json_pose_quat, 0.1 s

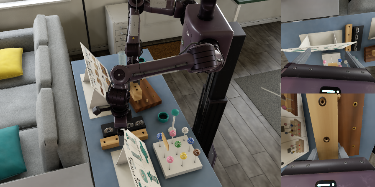R 408 -31 110, -1 0 -100, -95 -30 1, 50. L 498 476 361, 0 0 -100, 0 -100 0, 110. Base. Camera 495 1140 1257, -8 -69 -71, -100 10 2
{"right": {"position": [0.408, -0.031, 0.110], "rotation": [0.004, 0.806, -0.592, -0.002], "gripper": 0.050}, "left": {"position": [0.498, 0.476, 0.361], "rotation": [0.001, 1.000, 0.000, -0.001], "gripper": 0.110}, "base": [0.000, 0.000, 0.000]}

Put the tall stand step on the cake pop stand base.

{"right": {"position": [0.407, -0.022, 0.111], "rotation": [0.006, 0.821, -0.571, 0.002], "gripper": 0.039}, "left": {"position": [0.498, 0.476, 0.362], "rotation": [0.000, 1.000, 0.000, -0.001]}}
